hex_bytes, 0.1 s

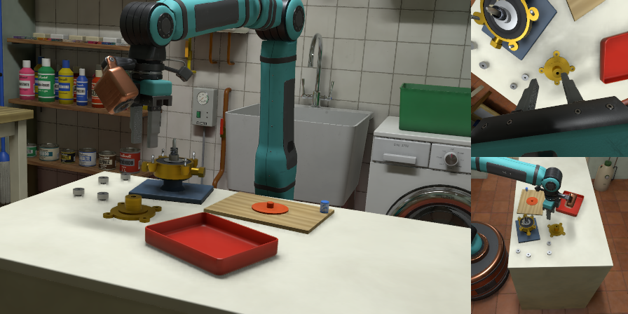R -170 207 1108, 0 100 0, 70 0 -72, 44. Camera 351, 1 21 98, 100 -6 0

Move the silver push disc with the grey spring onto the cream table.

92577F7F48008008009A0
